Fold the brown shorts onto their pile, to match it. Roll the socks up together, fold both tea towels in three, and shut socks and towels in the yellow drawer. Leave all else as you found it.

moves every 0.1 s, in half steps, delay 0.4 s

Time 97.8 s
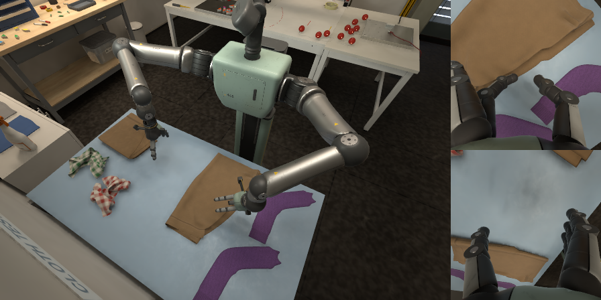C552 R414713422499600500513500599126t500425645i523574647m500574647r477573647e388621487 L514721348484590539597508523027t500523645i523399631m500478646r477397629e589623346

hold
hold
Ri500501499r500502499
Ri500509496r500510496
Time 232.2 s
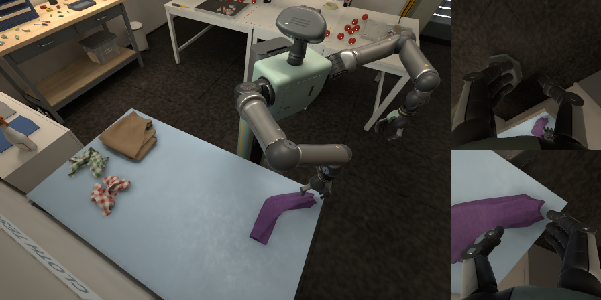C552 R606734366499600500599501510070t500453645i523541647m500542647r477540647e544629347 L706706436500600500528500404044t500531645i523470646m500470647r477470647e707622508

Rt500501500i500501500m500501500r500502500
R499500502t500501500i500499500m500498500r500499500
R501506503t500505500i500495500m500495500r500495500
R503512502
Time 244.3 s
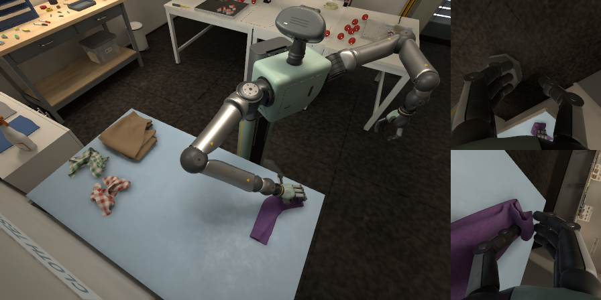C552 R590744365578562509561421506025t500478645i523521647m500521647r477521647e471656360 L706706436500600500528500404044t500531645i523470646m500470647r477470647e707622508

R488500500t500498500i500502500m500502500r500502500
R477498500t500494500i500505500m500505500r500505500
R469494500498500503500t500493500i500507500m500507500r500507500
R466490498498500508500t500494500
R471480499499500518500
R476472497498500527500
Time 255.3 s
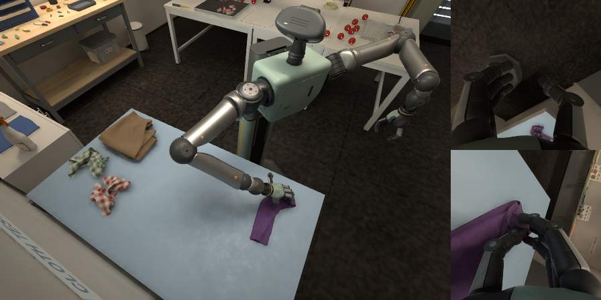C552 R578743366578562509561421507000t500494644i523496644m500512648r477500644e461653369 L706706436500600500528500404044t500531645i523470646m500470647r477470647e707622508

R493502500
R497500501501500503500
hold
R499500502500500500500
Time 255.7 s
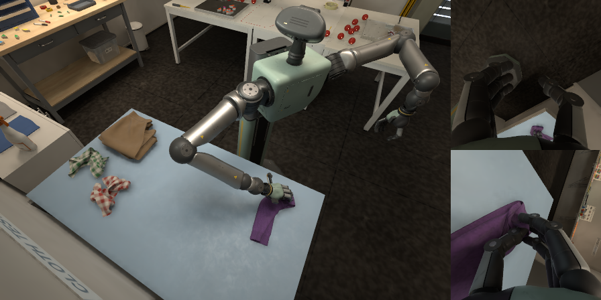C552 R577744365576564508564423507000t500494644i523496644m500512648r477500644e460653369 L706706436500600500528500404044t500531645i523470646m500470647r477470647e707622508

hold
hold
hold
hold
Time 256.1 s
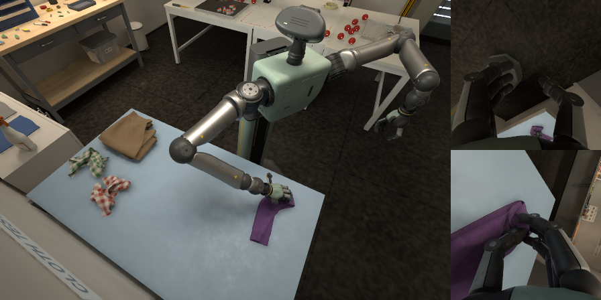C552 R576745365576564508564424507000t500494644i523496644m500512648r477500644e460653369 L706706436500600500528500404044t500531645i523470646m500470647r477470647e707622508

hold
R502498501
R502496501t500506496i500502500m500491496r500502500
R502494501t500498499i500510502m500497498r500509502
R502494501t500490500i500517502m500502498r500515502
R503494502t500489501i500517502m500504499r500514502
R503494502498500499500t500489501i500514501m500505499
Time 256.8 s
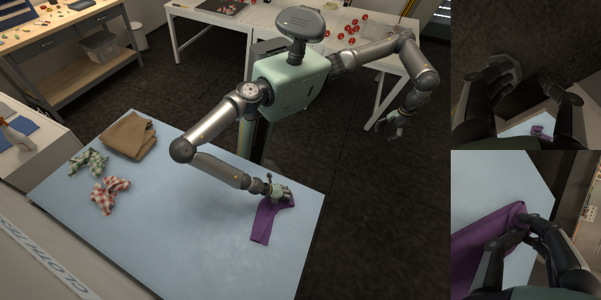C552 R577744366576564508564424507000t500494644i523497644m500512648r477500644e461653369 L706706436500600500528500404044t500531645i523470646m500470647r477470647e707622508

Rt500494501i500507500m500503500
Ri500502500
Rt500498501
hold
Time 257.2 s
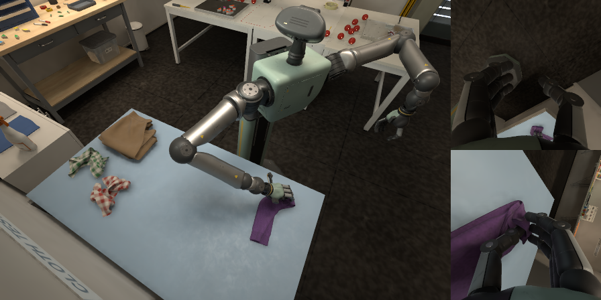C552 R578743365576564508564423507012t500485644i523514647m500515647r477514647e461653369 L706706436500600500528500404044t500531645i523470646m500470647r477470647e707622508

hold
R490498501t500497500i500502500m500502500r500502500
R481498500t500493500i500505500m500505500r500505500
R472498500t500488500i500509500m500508500r500509500
R466496498502500501500t500485499i500510500m500510500r500510500
R463492499501500510500t500486499r500508500
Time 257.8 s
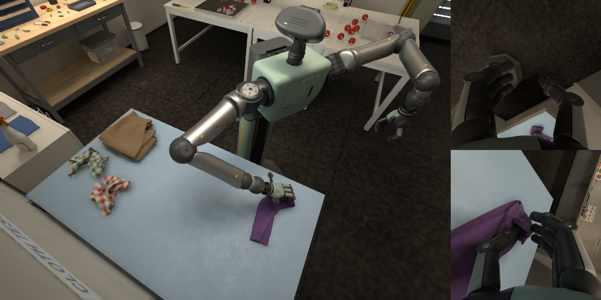C552 R577743365576564508564423507016t500482645i523516646m500516647r477516647e460653369 L706706436500600500528500404044t500531645i523470646m500470647r477470647e707622508

R464490497498498520500t500488499
R475490499496498526500t500491500
R488488500497500528500
R498484499498500531500t500497501
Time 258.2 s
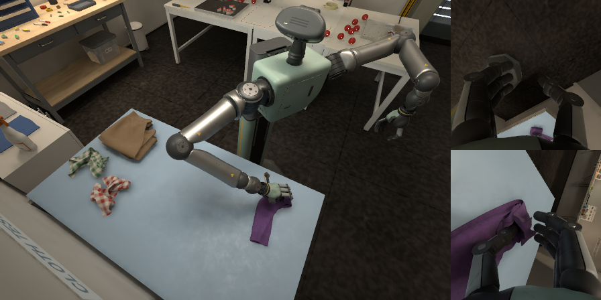C552 R571743365575565508565424507034t500473644i523525647m500524647r477525647e455651374 L706706436500600500528500404044t500531645i523470646m500470647r477470647e707622508

R504484500497500533500t500500501
R511484502497500533500t500505501
R511484502497500533500t500507500e571474433
R512486503497500533500e586470430
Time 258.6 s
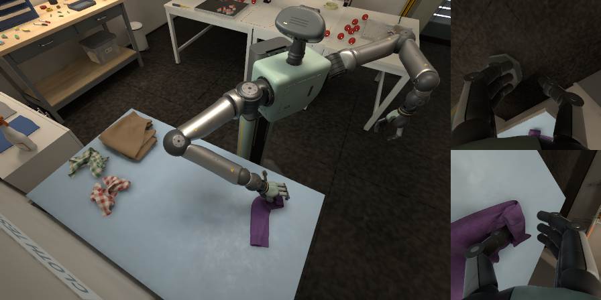C552 R566741365562578507578438509046t500464644i523527647m500527647r477528647e457649372 L706706436500600500528500404044t500531645i523470646m500470647r477470647e707622508

R513488501497500533500t500504500
R519492504497500533500
R526494504495500535500
R532494505497498533500
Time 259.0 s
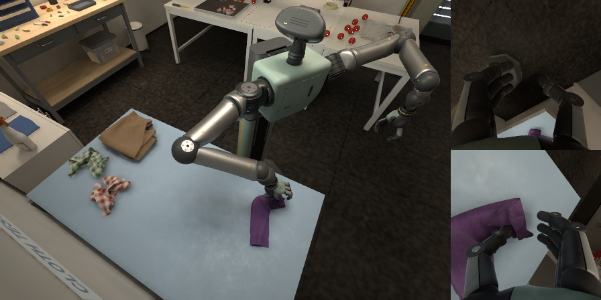C552 R568738365541591505591459510042t500467645i523527647m500527647r477528647e471644359 L706706436500600500528500404044t500531645i523470646m500470647r477470647e707622508

R535494505496500530500
R530496504496500526500
R521498503498500520500
R510498503
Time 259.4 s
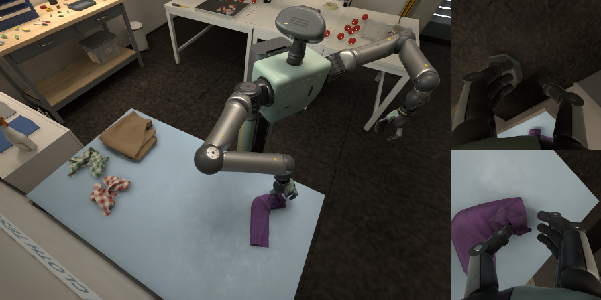C552 R572737365517599502598483511039t500470645i523527647m500527647r477528647e497638347 L706706436500600500528500404044t500531645i523470646m500470647r477470647e707622508

hold
hold
hold
R498500499
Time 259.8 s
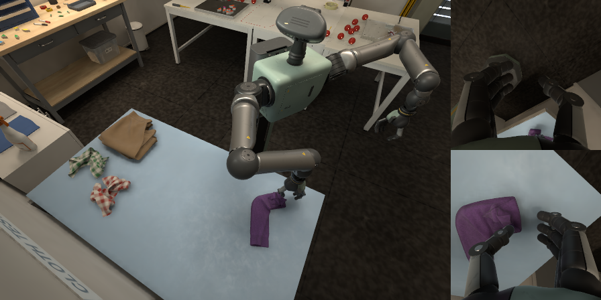C552 R578736366500600500599500511039t500470645i523527647m500527647r477528647e515636343 L706706436500600500528500404044t500531645i523470646m500470647r477470647e707622508

R498500499499500502500t500502500i500498500m500498500r500498500
R493506500499498506500t500505500i500495500m500495500r500495500e525488501
R488510500499496513500r500495500e544480501
R485516498497494521500t500501500i500499500m500499500r500499500e564482501
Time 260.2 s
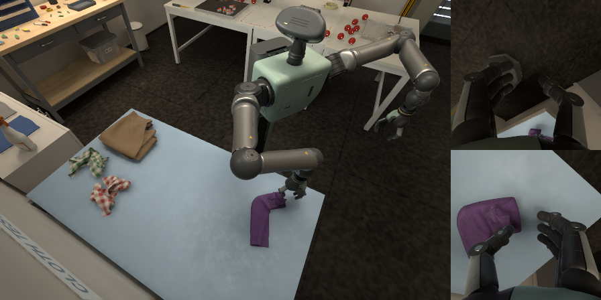C552 R578736366500600500599500511039t500470645i523527647m500527647r477528647e515636343 L706706436500600500528500404044t500531645i523470646m500470647r477470647e707622508

R483524497495492527500t500504499i500498499m500498499r500498499e586482505
R485528498495494527500t500501500i500499500m500499500r500499500e588486509
R489528498496496523500t500502500e580500511
R493524500497496517500t500505499i500498500m500497500r500497500
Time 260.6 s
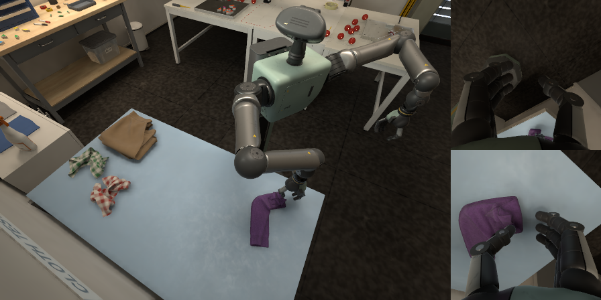C552 R576739365490600499599510514031t500474645i523523646m500523647r477524647e523633343 L706706436500600500528500404044t500531645i523470646m500470647r477470647e707622508

R495516501498498511500t500509498i500495499m500495499r500494499
R495508501t500500501i500500501m500500501r500499500
R497502501i500501500m500502500r500501500
Rt500496501
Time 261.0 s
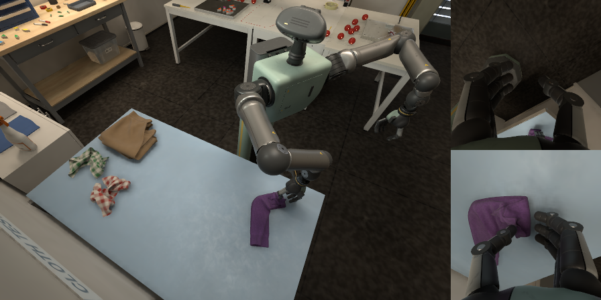C552 R574745365473596495595527517028t500476644i523522646m500522646r477522647e539632345 L706706436500600500528500404044t500531645i523470646m500470647r477470647e707622508

Ri500501500m500501500
Rr500501500
hold
R497500501
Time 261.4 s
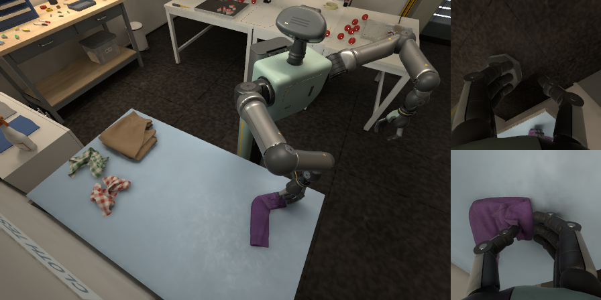C552 R574746365471596495594529517026t500477645i523522646m500522646r477521646e541633346 L706706436500600500528500404044t500531645i523470646m500470647r477470647e707622508

R497502501
hold
R497500501
R497502501
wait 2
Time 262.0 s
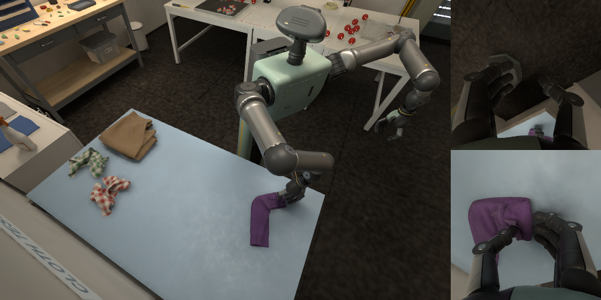C552 R574746365471596495594529517028t500477645i523522647m500522647r477522646e541633346 L706706436500600500528500404044t500531645i523470646m500470647r477470647e707622508

R497500501
R496502500
R496504500
hold
hold
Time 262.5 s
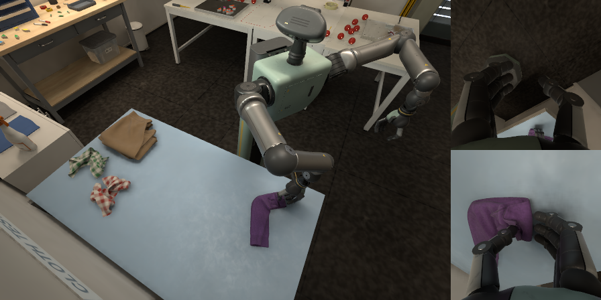C552 R574747365471596495594529517028t500477645i523522647m500522647r477522646e541634345 L706706436500600500528500404044t500531645i523470646m500470647r477470647e707622508

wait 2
R496500502t500503500i500497500m500497500r500497500
R493500500t500505500i500495500m500495500r500495500
R491498499m500495500
R491498499t500505500i500495500m500495500r500495500
R493498500t500505500i500495500m500495500r500495500
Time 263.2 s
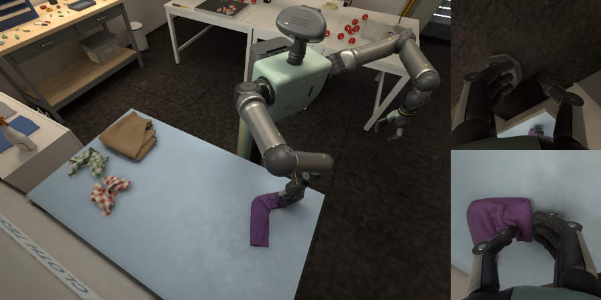C552 R573747365471596495594529517028t500477645i523522647m500522647r477522646e541634345 L706706436500600500528500404044t500531645i523470646m500470647r477470647e707622508

R493500500i500495500m500495500r500495500
R491500499t500505500i500495500m500495500r500495500
R490500501t500505500i500495500m500495500r500495500
R493498500t500505500i500495500m500495500r500495500
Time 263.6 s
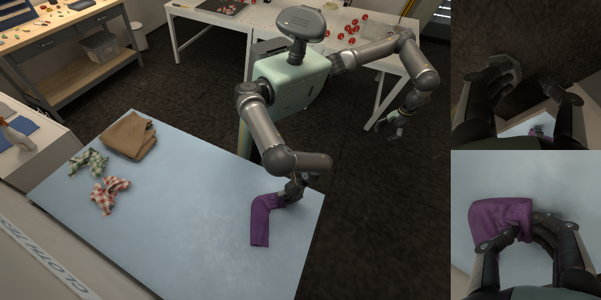C552 R572747365471596495594529517017t500482645i523517647m500517647r477517646e539634345 L706706436500600500528500404044t500531645i523470646m500470647r477470647e707622508

R496500500t500505500i500495500m500494500r500495500
Rt500505500i500494500m500494500r500495500
Rt500505500i500494500m500493500r500495500
R496500502t500506500i500494500m500492499r500495500
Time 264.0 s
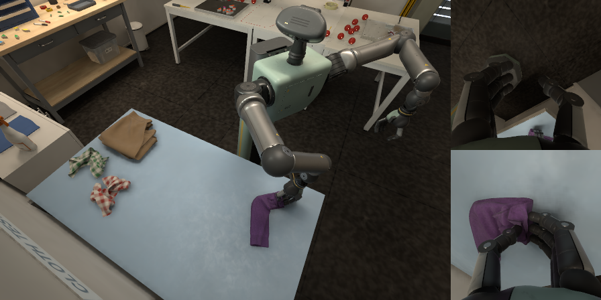C552 R571747364471596495594529517007t500486645i523511647m500512647r477511647e538634345 L706706436500600500528500404044t500531645i523470646m500470647r477470647e707622508

Rt500502499i500494499m500491498r500494499
Rt500505498i500498499m500494498r500498499
Rt500509496i500496498m500492496r500497498
Rt500513495i500495498m500491496r500497498
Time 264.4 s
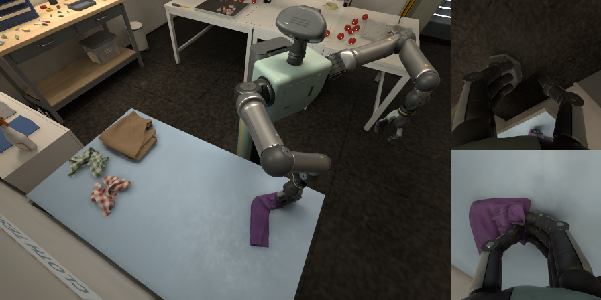C552 R571747364471596495594529517002t500489646i523506647m500508649r477506647e538634345 L706706436500600500528500404044t500531645i523470646m500470647r477470647e707622508

hold
R497500501
hold
R497498501t500508496i500500499m500493497r500501500
R496498500t500496498i500511500m500505498r500512501
R496496500t500483499i500519500m500517498r500524502
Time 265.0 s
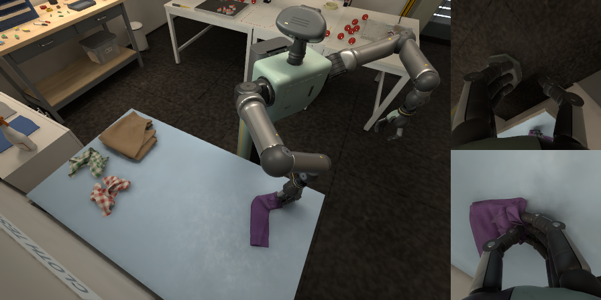C552 R570747364471596495594529517001t500489646i523502646m500508649r477501645e538634345 L706706436500600500528500404044t500531645i523470646m500470647r477470647e707622508

R495496501499500497500t500479499i500522500m500516498r500521501
R493494500t500480500i500519500m500518499r500519500
Rt500489500i500513500
R493496500501498498500
R493498500500498496500r500503500
R491498499501500494500
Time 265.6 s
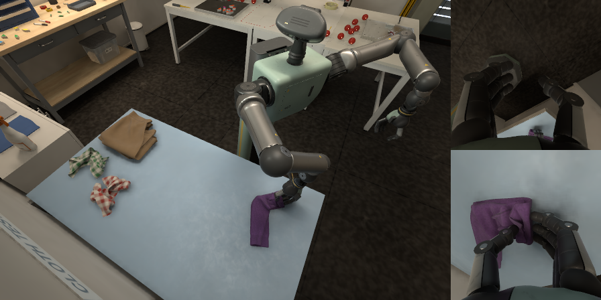C552 R570747364472596495594528517037t500471645i523525646m500526646r477526647e536633345 L706706436500600500528500404044t500531645i523470646m500470647r477470647e707622508

R491498499501500494500
R493500500501500491500
R496502500501500491500
R496504500502500489500
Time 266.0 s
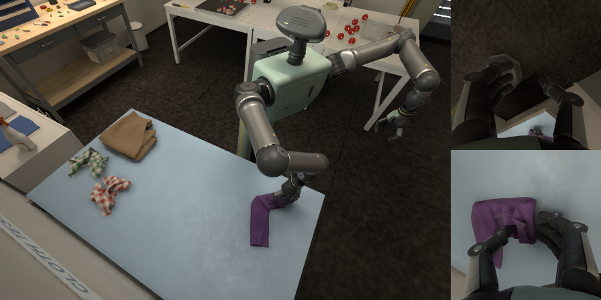C552 R568746364475597495595525518044t500468645i523530646m500530646r477530646e533633344 L706706436500600500528500404044t500531645i523470646m500470647r477470647e707622508

R497506501502500489500
R496506502501500491500
R496504502501500494500
R497502501
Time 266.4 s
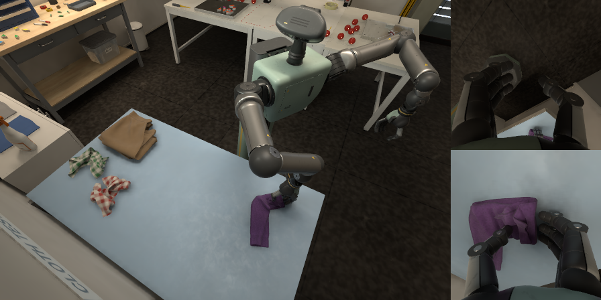C552 R568747364481598496596519518045t500468645i523530646m500530646r477530646e527633344 L706706436500600500528500404044t500531645i523470646m500470647r477470647e707622508

R498500499501500498500
hold
hold
R497500501
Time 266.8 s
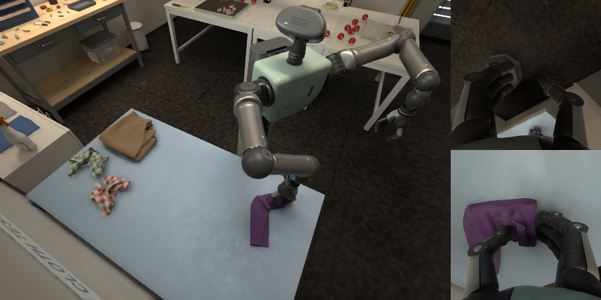C552 R568748364486599497597515518045t500468645i523530646m500530646r477530646e523634343 L706706436500600500528500404044t500531645i523470646m500470647r477470647e707622508

hold
R497502501
R497504501
hold
R496504502
hold
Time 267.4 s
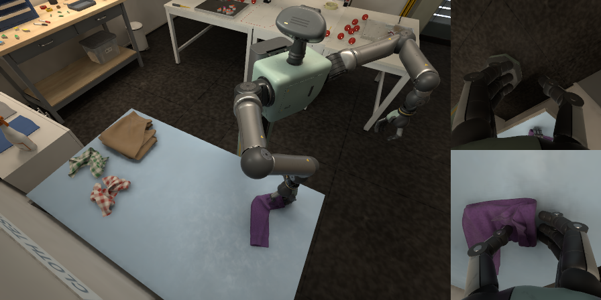C552 R568748364486599497597514518044t500468645i523530646m500530646r477530646e523634343 L706706436500600500528500404044t500531645i523470646m500470647r477470647e707622508

Ri500501501m500500501
hold
Ri500502501r500501501
hold
Rt500501500
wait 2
Ri500503501
Rr500501500
Rm500501501
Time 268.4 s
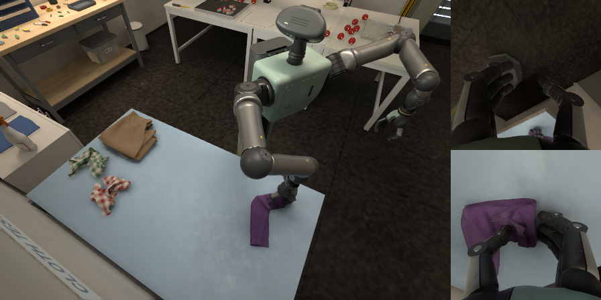C552 R568748364487599497597514518043t500469645i523529647m500530647r477530647e522635343 L706706436500600500528500404044t500531645i523470646m500470647r477470647e707622508

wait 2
R495502501t500504500i500497500m500496500r500496500
R493502500t500505500i500495500m500495500r500495500
R490502501t500505500m500494500r500495500
R488500500t500505500i500495500m500494500r500495500
R489500498t500505500i500495500m500495500r500495500
R491500499t500505500i500495500m500494500r500495500
R493498500t500505500i500495500m500494500r500495500
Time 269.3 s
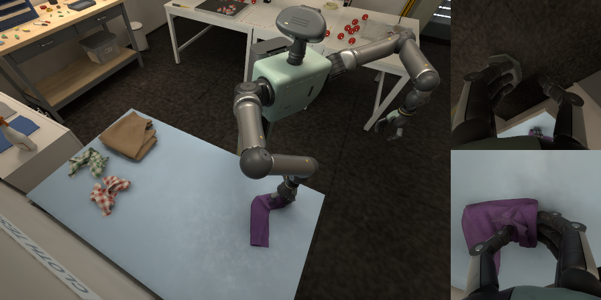C552 R567749364486599497597514518036t500472645i523526647m500526647r477526647e522635343 L706706436500600500528500404044t500531645i523470646m500470647r477470647e707622508

R493498500t500505500i500495500m500494500r500495500
R491498499t500505500i500495500m500494500r500495500
R491500499t500505500i500495500m500494500r500495500
R490500501t500505500i500495500m500494500r500495500
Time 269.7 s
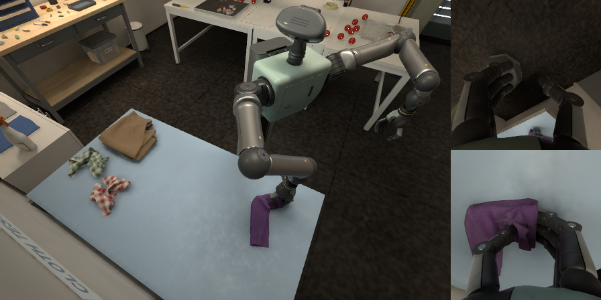C552 R566748363486599497597514518024t500477645i523521647m500520647r477521647e520635343 L706706436500600500528500404044t500531645i523470646m500470647r477470647e707622508

R490500501t500505500i500495500m500494500r500495500
Rt500505500i500495500m500494500r500495500
R496502500t500505500i500494500m500493499r500495500
Rt500506500i500494500m500493499r500495500
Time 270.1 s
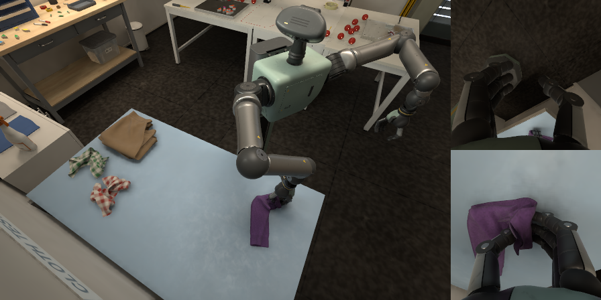C552 R564748363486599497597514518013t500482645i523515647m500514647r477515647e519634343 L706706436500600500528500404044t500531645i523470646m500470647r477470647e707622508

Rt500506500i500494500m500492499r500494500
Rt500501499i500493499m500497499r500494500
Ri500493499r500494499
Ri500493499r500493499
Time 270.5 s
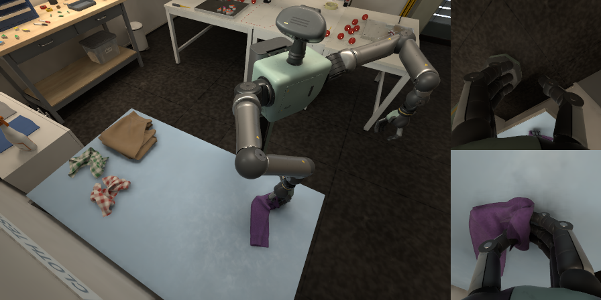C552 R564748363486599497597514518007t500485646i523509647m500510648r477510647e518635343 L706706437500600500528500404044t500531645i523470646m500470647r477470647e707622508

Rt500506498i500498499m500495498r500498499
R497502501t500510497i500497498m500493498r500497499
Rt500514495i500496497m500492497r500497497
Rt500514495m500491497r500496498
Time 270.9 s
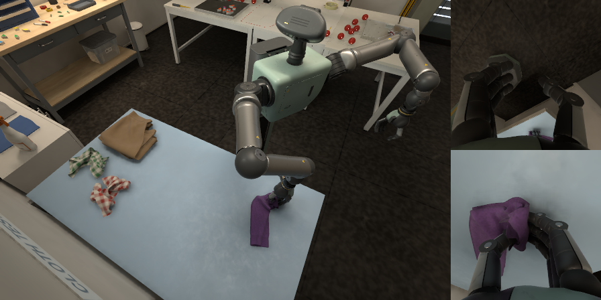C552 R564748363486599497597514518008t500484646i523504648m500509648r477504647e518635343 L706706436500600500528500404044t500531645i523470646m500470647r477470647e707622508

Rr500496498
Ri500496498
R497500501
R496498502501500494500
R495496501502500485500e440514503
R493494500504498477500e408526510
R487492502506498471500
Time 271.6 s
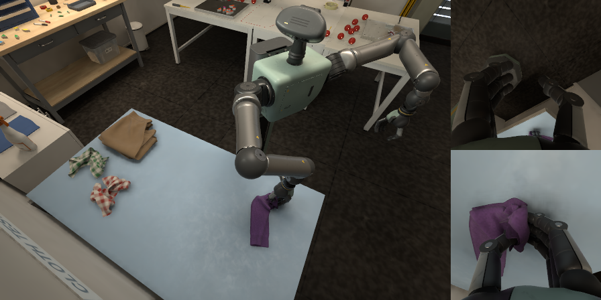C552 R564748363486599497597514518005t500486645i523504646m500510648r477503646e518635343 L706706436500600500528500404044t500531645i523470646m500470647r477470647e707622508

R486492501507496469500
R488492500507494469500
R491492499509492470500
R489492498509492470500
